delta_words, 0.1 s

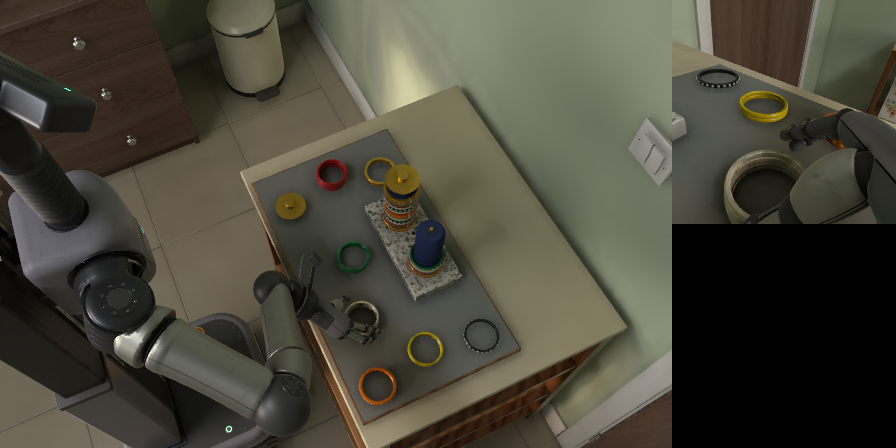R -8 1277 469, 58 74 34, 57 -7 -82, 81, tips 13 -8 104, 20 86 105, 5 86 105, -8 34 55. Base. Camera 2117, -4 88 47, 100 5 0

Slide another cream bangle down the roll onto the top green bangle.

R right 0 tipaway 0t500503500i500499500m500498500r500500500 B500500500
